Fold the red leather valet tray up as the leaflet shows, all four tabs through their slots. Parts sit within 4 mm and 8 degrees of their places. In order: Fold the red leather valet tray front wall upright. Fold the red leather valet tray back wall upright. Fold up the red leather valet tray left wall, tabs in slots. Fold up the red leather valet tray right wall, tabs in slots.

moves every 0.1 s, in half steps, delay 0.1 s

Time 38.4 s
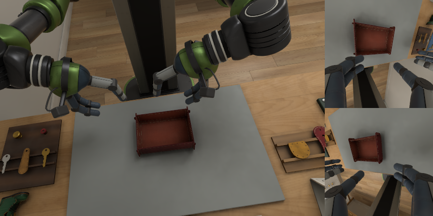C560 R456606315544590504411544491066t500458646i512541646m488542647e420577396 L497607319457590496411456491066t500542646i512459647m488459646e530577409

hold
hold
hold
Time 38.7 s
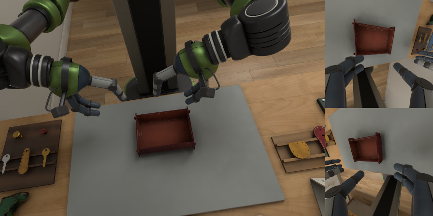C560 R456607315544590504411544491066t500458646i512541646m488542647e420577396 L497607319457590496411456491066t500542646i512459647m488459646e530577409

done
